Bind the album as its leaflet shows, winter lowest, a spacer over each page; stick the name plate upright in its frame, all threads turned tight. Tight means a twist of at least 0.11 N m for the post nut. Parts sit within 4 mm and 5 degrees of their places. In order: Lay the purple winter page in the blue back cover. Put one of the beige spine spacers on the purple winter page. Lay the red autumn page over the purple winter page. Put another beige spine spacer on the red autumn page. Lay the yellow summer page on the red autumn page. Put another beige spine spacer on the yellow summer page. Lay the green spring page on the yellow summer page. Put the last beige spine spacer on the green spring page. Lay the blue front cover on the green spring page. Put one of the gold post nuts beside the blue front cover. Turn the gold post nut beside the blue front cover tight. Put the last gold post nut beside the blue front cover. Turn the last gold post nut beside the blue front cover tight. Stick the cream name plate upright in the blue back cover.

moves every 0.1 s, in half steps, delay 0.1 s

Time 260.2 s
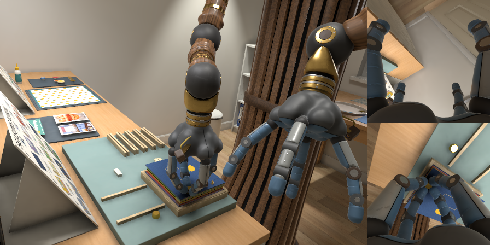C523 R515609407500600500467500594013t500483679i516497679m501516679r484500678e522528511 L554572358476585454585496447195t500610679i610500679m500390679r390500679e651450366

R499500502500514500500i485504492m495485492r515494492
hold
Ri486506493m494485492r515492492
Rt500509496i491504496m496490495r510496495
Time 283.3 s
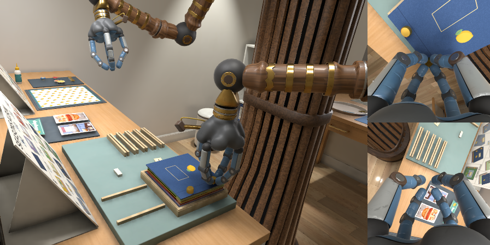C523 R436562529529587459407517469025t500477679i522500679m500522679r478500679e505533601 L532608419500600500425500566014t500518678i517501679m500484678r484501679e632516397

L500502500500504500500t500492496i488499493m500509495r512501494e501514515
L500502500498546499500t500493496i489499494m500508496r510501494e487482475
L502500501498588499500i489500494
L502500501500606500500r511501494e458428421
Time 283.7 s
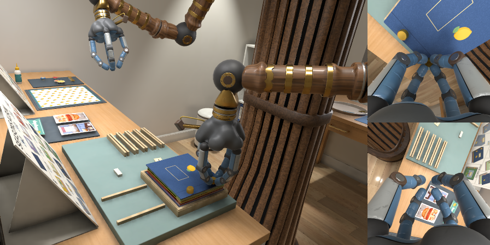C523 R436562529529587459407517469025t500477679i522500679m500522679r478500679e505533601 L532609419500600500433500574014t500517678i517500678m499484678r484501679e632517398

L503500499502610501500t500492496i487501493m501510495r513500494
L503500499502610501500t500491495i486501492m501512494r514500493e447422430
L502498501500610500500t500490495i485500491m501512493r515500492
L502498501500610500500e435422446
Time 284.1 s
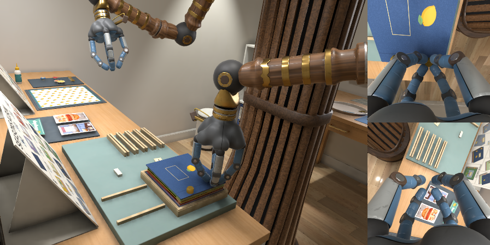C523 R436562529529587459407517469025t500477679i522500679m500522679r478500679e505533601 L532609419500600499519501598013t500517678i517501678m500484678r484501679e622501382

L502500501503610499500
L502500501501610498500e426422462
L504498501501610498500
L502498501501608498500e421424477
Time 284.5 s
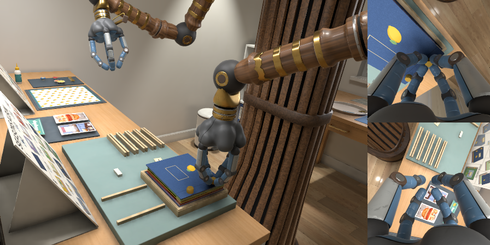C523 R436562529529587459407517469025t500477679i522500679m500522679r478500679e505533601 L532609419500600499586501550013t500517678i517500678m500484678r484500679e608484372

L502498501503608499500
L502498501500608500500e415426491
L502498501500608500500
L502498501501610498500
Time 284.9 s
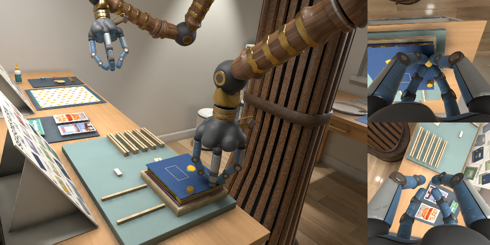C523 R436562529529587459407517469025t500477679i522500679m500522679r478500679e505533601 L532609419499600499595501470013t500517678i517500678m500484678r484500679e590468369

L502498501501608498500
L502498501501602498500e446466512
L502498501500596500500e479490506
L504498499500594500500e493496502
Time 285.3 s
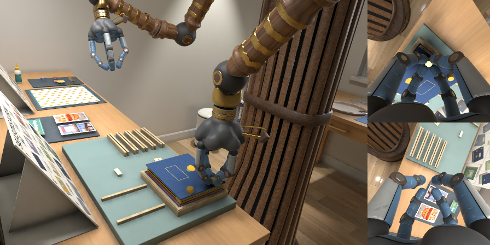C523 R436562529529586459407517469025t500477679i522500679m500522679r478500679e505533601 L532609419500600500545500410013t500517678i517500678m500484678r484500679e575457370

L504498499500594500500e495500503
L504500501500596500500e497502501
L504498501498596499500e497502501
L502498501498594499500e497502501
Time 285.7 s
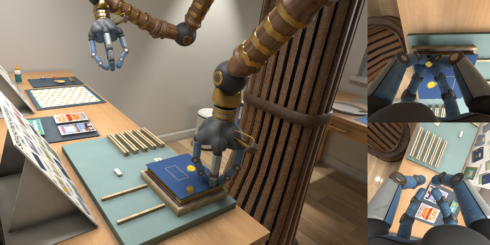C523 R436562529529587459407517469025t500477679i522500679m500522679r478500679e505533601 L532609419500600500482500402013t500517678i517500678m500484678r484500679e574456371

L502500501500594500500e497500501
L502498501500594500500e497500501
L502498501500594500500i485501492e497502501
L502498501500594500500e497502501
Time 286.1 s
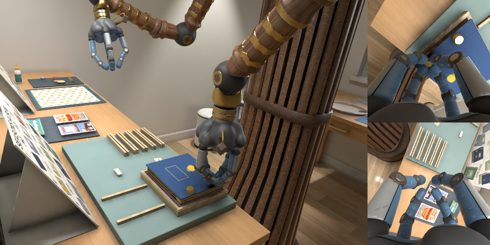C523 R436562529529587459407517469025t500477679i522500679m500522679r478500679e505533601 L532609419500600500416500445013t500517678i517500678m500484678r484500679e574456371

L502498501500594500500e497500501
L504498501500596500500e497500501
L504498501500584500500e500500500
L502498501500546500500
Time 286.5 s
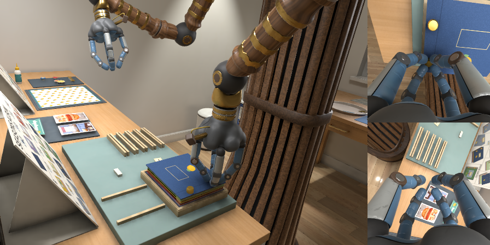C523 R436562529529587459407517469025t500477679i522500679m500522679r478500679e505533601 L532609419500600500400500506013t500517678i517500678m500484678r484500679e574456371

hold
Lt500492496i488501494m501509496r512500494
L502498501499500502500t500493496i489501494m501508496r510500494
hold
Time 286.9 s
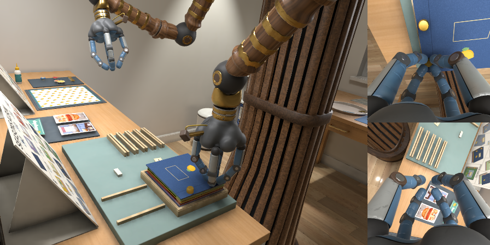C523 R436562529529587459407517469025t500477679i522500679m500522679r478500679e505533601 L532609419500600500403500526014t500517678i517500678m500483678r484500679e574456371

Lr511501494
Lt500496498i493501497m501506498r507501497e502504501
L502498501500502500500t500499499i498500499m500501499r502500499e509508499
Lt500501500i501500500m500499500r499500500e516514497
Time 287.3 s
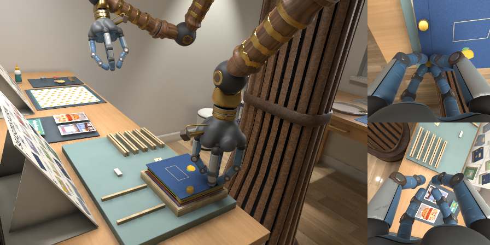C523 R436562529529587459407517469025t500477679i522500679m500522679r478500679e505533601 L532609419500600500404500527014t500517678i517500679m500483679r483500679e575457371

L504500499500494500500t500501500i501500500m500499500r499500500e522522497
L504500501500474500500t500502500i502500500m500498500r498500500e538530493
L502500501500434500500t500502500i502500500m500497500r498500500
L502500501500402500500t500506500i506500500m500494500r493500500
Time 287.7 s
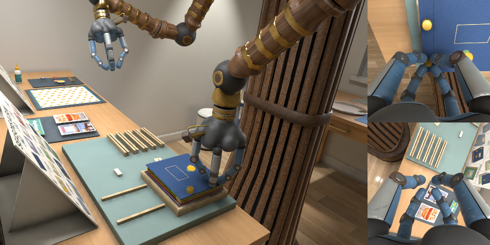C523 R436562529529587459407517469025t500477679i522500679m500522679r478500679e505533601 L532609419500600500401500512018t500519678i519500679m500481679r481500679e581461369

L503500499499390502500i506500500m500494500
L503500499499388502500r495500500
L502500501500388500500i502500500
L502500501500388500500
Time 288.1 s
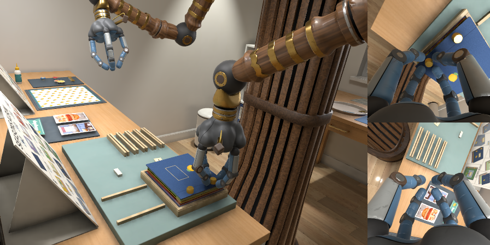C523 R436562529529587459407517469025t500477679i522500679m500522679r478500679e505534601 L532609419500600500425500434029t500525679i525500679m500475679r475500679e599476369

L502500501497388501500
L502498501497388501500
L501498503500388500500e565584552
L501500503500388500500
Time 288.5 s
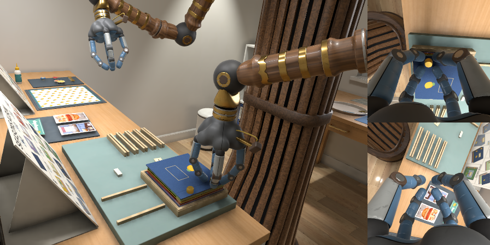C523 R436562529529587459407517469025t500477679i522500679m500522679r478500679e505533601 L532609419500600500502500400030t500525679i525500679m500475679r475500679e616492376

L501502503498388499500
L500500500498388499500
L502500501497388501500
L502500501498390499500
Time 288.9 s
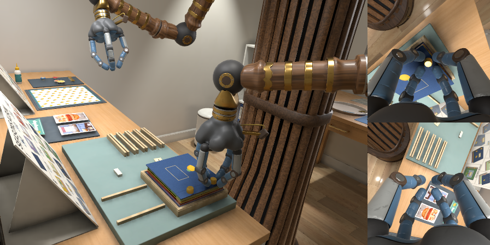C523 R436562529529587459407517469025t500477679i522500679m500522679r478500679e505533601 L532609419500600500577500437030t500525679i525500679m500475679r475500679e628510390

L501500503500390500500
L501500503498392499500e519568597
L501500503498404499500e509550576
L501500503498416499500
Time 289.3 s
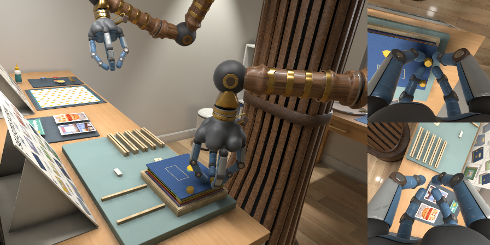C523 R436562529529587459407517469025t500477679i522500679m500522679r478500679e505533601 L532609419500600501599500514030t500525679i525500679m500475679r475500679e635526410

L502500501498414499500
L502500501498402499500
L502500501498392499500
L503500503500388500500
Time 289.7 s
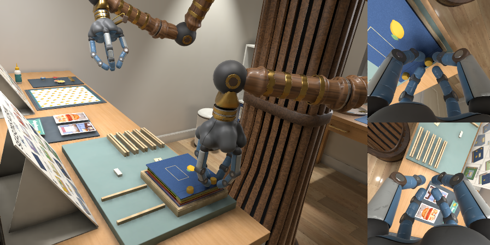C523 R436562529529587459407517469025t500477679i522500679m500522679r478500679e505533601 L532609419500600500565500576030t500525679i525500679m500475679r475500679e636535427

L504498501498388499500
L502498501498388499500
L502500501498404499500t500496500i495500500m500505500r506500500
L502502501498438499500e489506522
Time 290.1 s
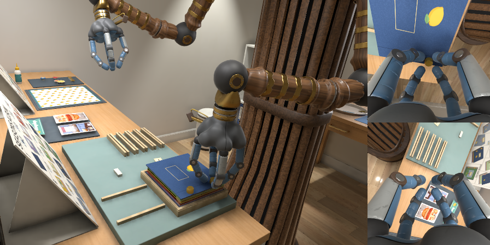C523 R436562529529586459407517469025t500477679i522500679m500522679r478500679e505533601 L532609419500600500486500599030t500525679i525500679m500475679r475500679e633541445

L502502501500468500500t500496500i495500500m500505500r506500499
Lt500496500i494500500m500506500r506500499
Lt500496501i495500500m500505500r506500500
Lt500496500i494500500m500506500
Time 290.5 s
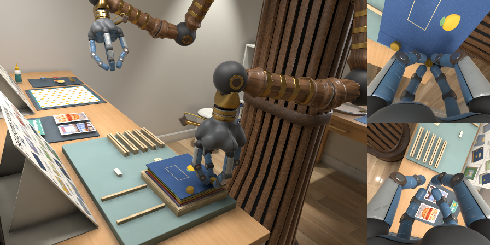C523 R436562529529586459407517469025t500477679i522500679m500522679r478500679e505533601 L532609419500600500464500593020t500520679i520500679m500480679r481500679e632542448

L502500501500524500500t500500499i499500499m500506499r500500499
L503500499500568500500t500497498i495500497m500504497r505500497e505492470
L503500499500600500500t500494497i491500495m500508495r510500495
L502500501500608500500t500491496i486501493m501511493r513500493
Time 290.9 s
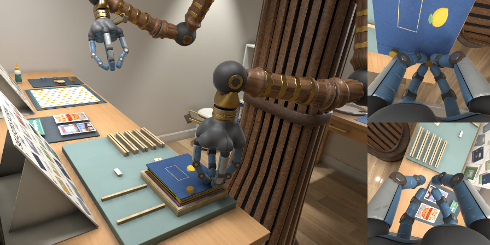C523 R436562529529586459407517469025t500477679i522500679m500522679r478500679e505533601 L532609419500600500498500600015t500519679i518500679m500484679r483500679e633541445

L503498499499610502500t500491496i486501493m501512493r513500493e513470414
L503498499501610503500r513500493
L503498499502610501500
L502498501500610500500
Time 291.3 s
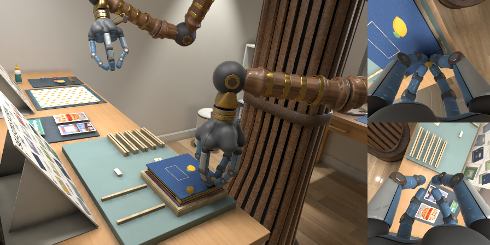C523 R436562529529587459407517469025t500477679i522500679m500522679r478500679e505533601 L532609419500600499573500568013t500517679i517500679m500484679r484500679e636535426

L502498501500608500500
L504498499502608501500
L504498499502610501500
L504498499502610501500
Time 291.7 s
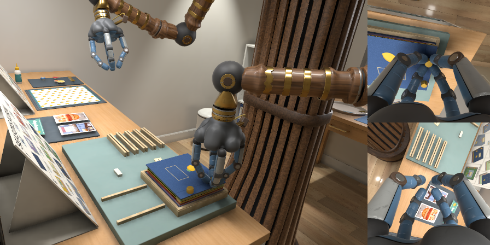C523 R436562529529587459407517469025t500477679i522500679m500522679r478500679e505533601 L532610419500600499600500491013t500517679i517500679m500484679r484500679e633522404

L504498501502610501500
L503498499500610500500e455428431
L504498499500608500500
L504498499503608499500
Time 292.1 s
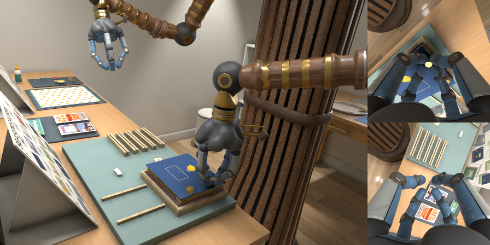C523 R436562529529587459407517469025t500477679i522500679m500522679r478500679e505533601 L532610419500600499559499419013t500517679i517500679m500484679r484500679e625506386

L504498499503610499500
L503498499500610500500
L504498499500610500500
L504498499500608500500
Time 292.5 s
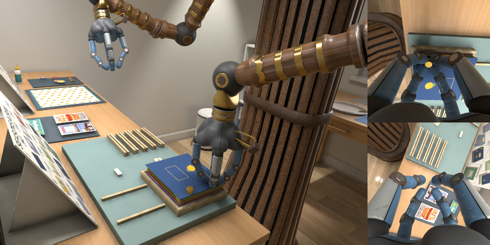C523 R436562529529587459407517469025t500477679i522500679m500522679r478500679e505533601 L532610419500600499479499402013t500517679i517500679m500484679r484500679e611489374

L504498499500608500500
L504498499501610498500
L504498499501610498500
L504498499501610498500i486502492r512499494
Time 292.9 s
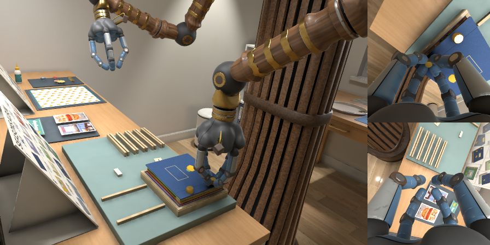C523 R436562529529587459407517469025t500477679i522500679m500522679r478500679e505533601 L532610419500600499419499442013t500517679i517500679m500484679r484500679e594473369

L504498499500606500500
L504498501500598500500e425446512
L504498501501592498500e453468510
L504498501501590498500e482488505
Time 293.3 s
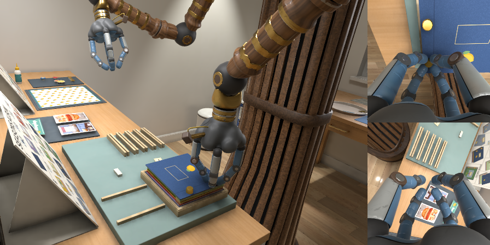C523 R436562529529587459407517469025t500477679i522500679m500522679r478500679e505533601 L532610419499600499404500527013t500517679i517500679m500484679r484500679e577459370

L504498499500590500500e496496501
R504498499 L503498499500568500500e497502501
L503498499500530500500
hold
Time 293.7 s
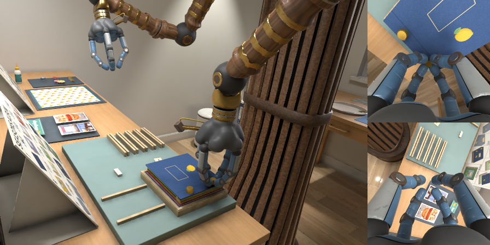C523 R436562529529587459407517469025t500477679i522500679m500522679r478500679e505533601 L532610419500600500433500574013t500517679i517500679m500484679r484500679e575457371

Lt500493497i488501494m500510495r510499495
Lt500495497i490501495m500508496r508499496
L502498501500500500500t500497498i495500497m500504498r504500498
L502496501500502500500t500500499i500500499m500500499r500501500
L502496501500498500500t500501500i501500500m500499500r499500500
L502496501500490500500t500501500i501500500m500499500r499500500
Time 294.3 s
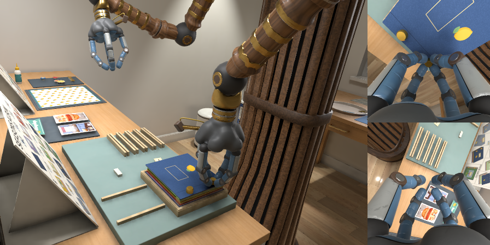C523 R436562529529587459407517469025t500477679i522500679m500522679r478500679e505533601 L532609419500600500434500575015t500518679i518500679m500483679r483500679e575457371

L502496501500458500500t500502500i501500500m500498500r498500500
L504498501500416500500t500503500i503500500m500497500r497500500
L504498501499392502500t500506500i507500500m500493500r492500499e591572491
L503500499499384502500i506500499m500494500r493500499
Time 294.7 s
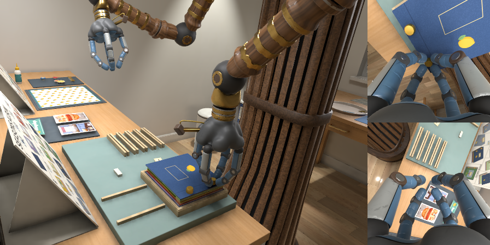C523 R436562529529586459407517469025t500477679i522500679m500522679r478500679e505533601 L532609419500600500412500548020t500520679i520500680m500481679r481499680e582462369

L502500501500384500500r495500500
L502500501500386500500
L502500501497386501500
L501500503497384501500e577584535
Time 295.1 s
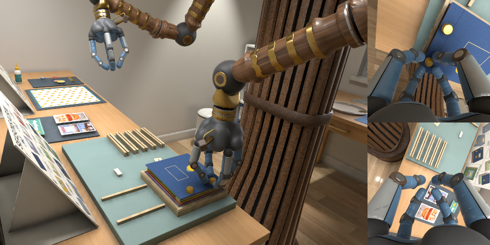C523 R436562529529587459407517469025t500477679i522500679m500522679r478500679e505533601 L532609419500600501404500473030t500525679i525500679m500475679r475499679e602479370

L501500503500384500500
L502500501500386500500
L502500501497386501500
L501500503497386501500e556584568
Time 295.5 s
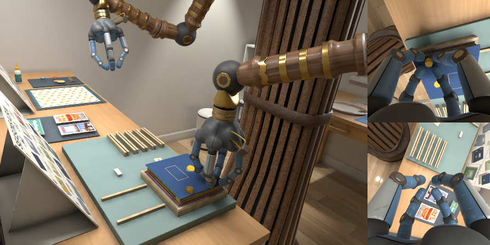C523 R436562529529587459407517469025t500477679i522500679m500522679r478500679e505533601 L532609419500600501460501408030t500525679i526500679m500475679r474499679e619496379

L501500503500386500500
L501500503500386500500
L501500503498386499500
L501500503498384499500e526576596
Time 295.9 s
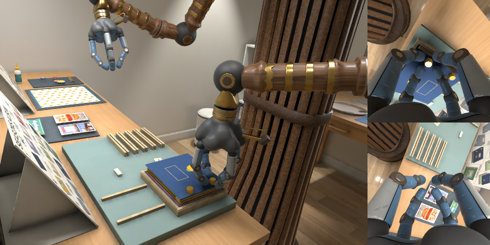C523 R436562529529587459407517469025t500477679i522500679m500522679r478500679e505533601 L532609419500600501555501417031t500525679i526500679m500475679r474499679e631514395

L502500501498384499500
L502500501498386499500
L501500503498386499500
L501500503498386499500e492556609
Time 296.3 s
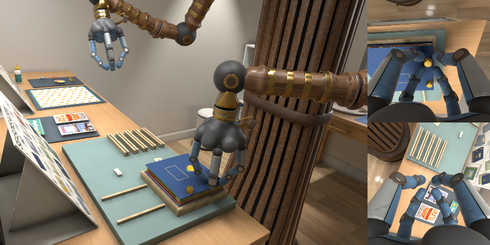C523 R436562529529587459407517469025t500477679i522500679m500522679r478500679e505533601 L532609419500600501600500490031t500525679i526500679m500475679r474499679e636529416

L501500503498386499500
L501500503498386499500
L502500501498386499500e478530588
L502500501500388500500
